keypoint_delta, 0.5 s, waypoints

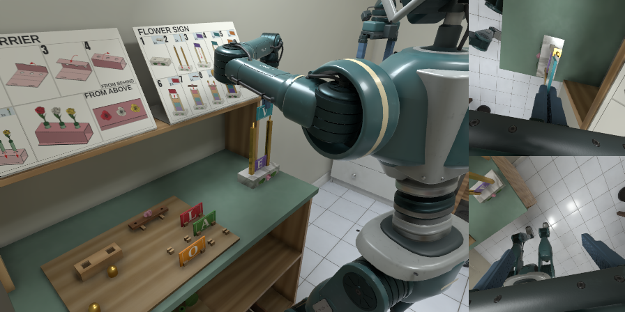R 447 174 980, 0 100 0, 89 0 45, 110. L 118 332 1024, 0 100 0, -73 0 69, 3. Base. Camera 639, 0 47 88, 100 -1 0

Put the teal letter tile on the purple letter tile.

R500500500 L493617506503500496496500503
